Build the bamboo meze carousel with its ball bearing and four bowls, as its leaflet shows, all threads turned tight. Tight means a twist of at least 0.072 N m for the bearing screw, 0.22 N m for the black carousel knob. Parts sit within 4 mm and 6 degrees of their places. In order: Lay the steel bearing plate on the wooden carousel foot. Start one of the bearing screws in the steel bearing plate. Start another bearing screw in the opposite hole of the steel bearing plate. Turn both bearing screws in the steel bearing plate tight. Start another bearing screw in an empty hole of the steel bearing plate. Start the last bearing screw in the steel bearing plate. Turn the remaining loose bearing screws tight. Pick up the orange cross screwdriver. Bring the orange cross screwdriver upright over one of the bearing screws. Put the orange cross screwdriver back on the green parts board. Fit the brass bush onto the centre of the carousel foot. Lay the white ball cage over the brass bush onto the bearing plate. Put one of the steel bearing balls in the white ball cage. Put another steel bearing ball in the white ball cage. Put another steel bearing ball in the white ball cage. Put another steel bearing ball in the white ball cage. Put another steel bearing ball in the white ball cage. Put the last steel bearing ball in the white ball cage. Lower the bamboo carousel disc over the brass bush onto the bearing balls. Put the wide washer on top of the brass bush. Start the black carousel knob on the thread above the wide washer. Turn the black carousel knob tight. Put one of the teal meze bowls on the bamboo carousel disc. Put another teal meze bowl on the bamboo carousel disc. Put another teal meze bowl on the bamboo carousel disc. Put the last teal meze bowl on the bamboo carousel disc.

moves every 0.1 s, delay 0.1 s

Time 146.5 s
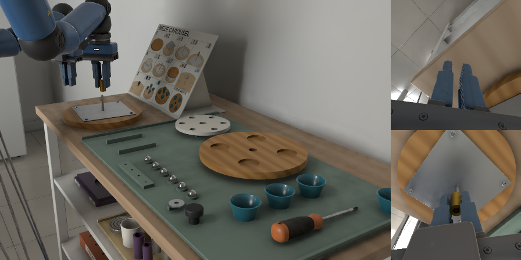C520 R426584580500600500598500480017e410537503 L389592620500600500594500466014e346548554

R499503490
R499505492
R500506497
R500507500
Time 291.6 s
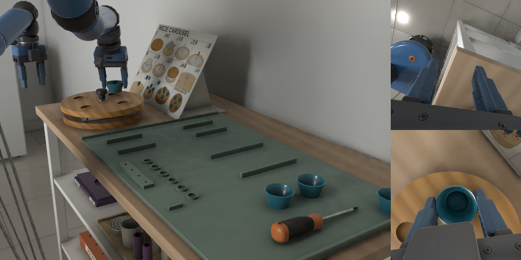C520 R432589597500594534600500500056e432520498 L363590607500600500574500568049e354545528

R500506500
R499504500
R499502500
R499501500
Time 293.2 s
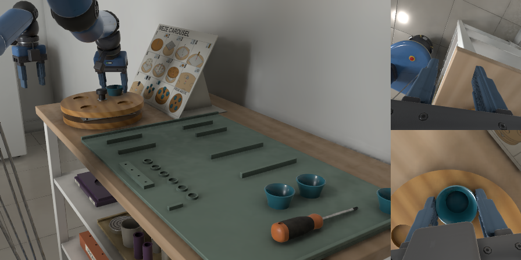C520 R432591597500594534600500500056e432519498 L363590607500600500574500568049e354545528

hold
hold
hold
R500493499
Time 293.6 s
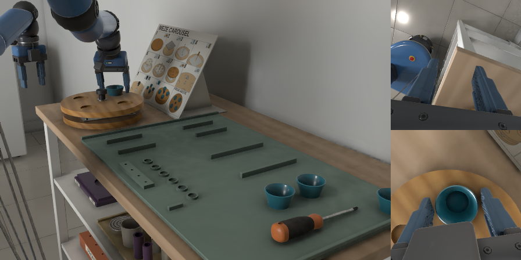C520 R432591597500594534600500500070e432519498 L363590607500600500574500568049e354545528

R500482499
R505476493
R513476482500502500500
R522484468500504500500
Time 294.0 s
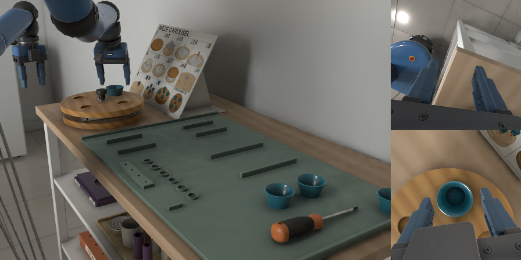C520 R435582593501594535600500498070e433525492 L363590607500600500574500568049e354545529

R529495456500506500500
R533502449499507501500
R534504448499508500500
R535505449500509500500
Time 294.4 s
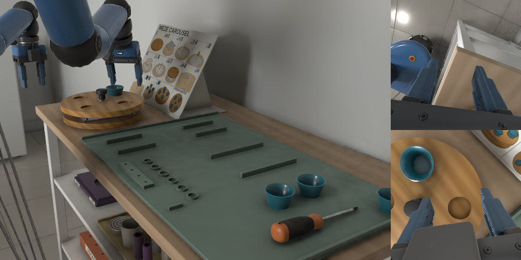C520 R449581572504594534599500488070e437538473 L363590607500600500574500568049e354545529

R535505449500509500500
R534505448499510500500
R534505448499511500500
R535504448499512500500
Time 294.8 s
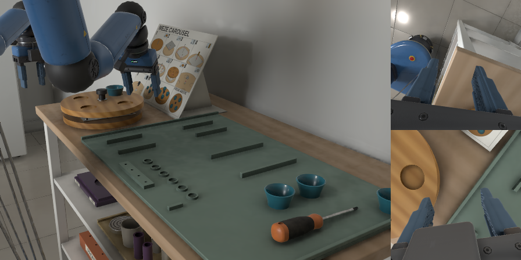C520 R464583549508594533596501474070e438545455 L363590607500600500574500568049e354545529

R535504448499512499500
R535505448500513499500
R535505448500514500500
R535504448499515500500
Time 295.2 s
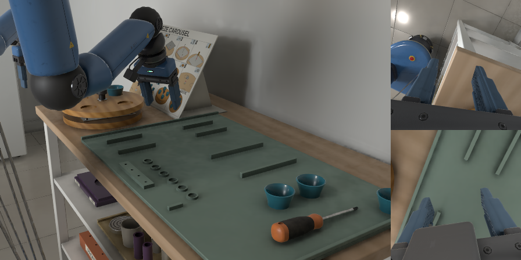C520 R480584526515594531589501455070e435548439 L363590607500600500574500568049e354545529

R535504448499517499500
R535504448499518499500
R535504448500518500500
R535504447500518500500
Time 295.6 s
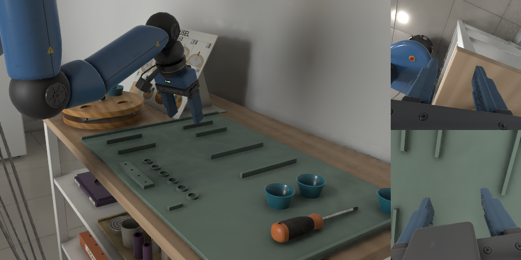C520 R495586504522594526575501434070e430548430 L363590607500600500574500568049e354545528

R536504447499519499500
R535504447499520499500
R535504447499520500500
R535504447499520500500
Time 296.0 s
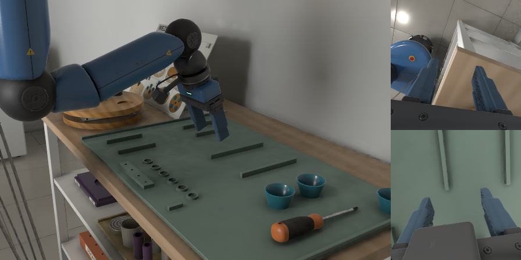C520 R511587480528594519553501415070e427548429 L363590607500600500574500568049e354545528

R535504447499519499500
R535504447499519499500
R535504446499519500500
R534504446499518500500
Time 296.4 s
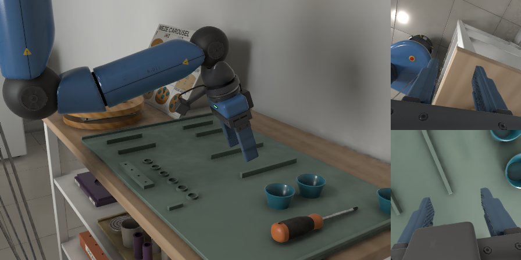C520 R526589457532594510527501404070e431548432 L363590607500600500574500568049e354545528

R534504447499517499500
R528507456499514499500
R518512471499509500500
R509512485
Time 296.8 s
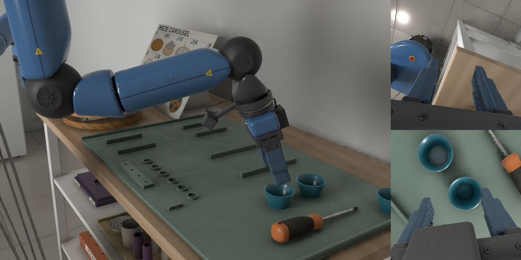C520 R538592439534594503507501400070e439548432 L363590607500600500574500568049e354545528

R504506494
R501500499500501499500
hold
hold
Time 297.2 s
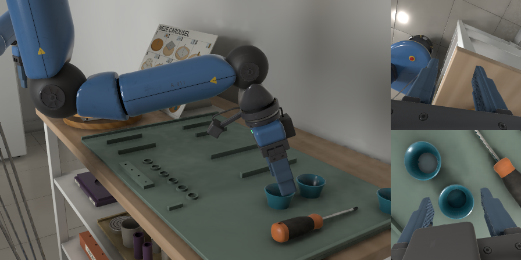C520 R539594437534594502505500400070e439548432 L363590607500600500574500568049e354545528

R500508501
R500515502
R499517501
R500515500
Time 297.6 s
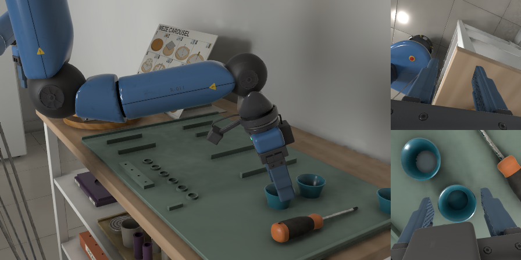C520 R539599438534594502505500400070e439548432 L363590607500600500574500568049e354545528

R500508500
hold
hold
R500500500500500500481
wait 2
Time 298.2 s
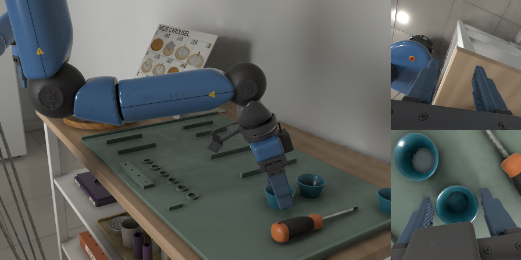C520 R539601438534594502505500400070e439548432 L363590607500600500574500568049e354545528

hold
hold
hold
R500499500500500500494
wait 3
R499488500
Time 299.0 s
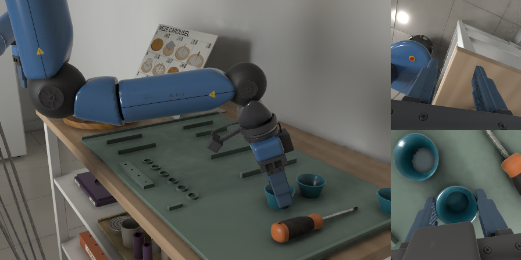C520 R539601438534594502505500400057e439548432 L363590607500600500574500568049e354545528

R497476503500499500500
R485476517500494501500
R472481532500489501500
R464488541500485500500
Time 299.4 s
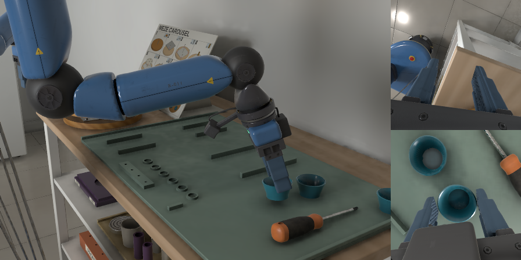C520 R534592443534594504512500401058e434548432 L363590607500600500574500568049e354545528

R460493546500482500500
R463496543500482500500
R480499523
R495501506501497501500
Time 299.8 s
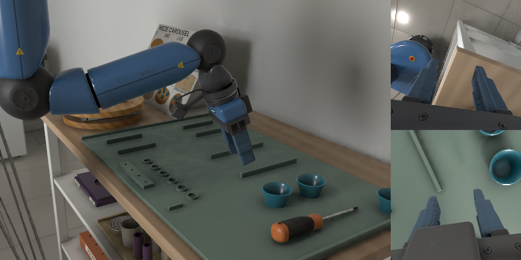C520 R518589461533594511535499406051e425548429 L362590607500600500574500568049e354545528

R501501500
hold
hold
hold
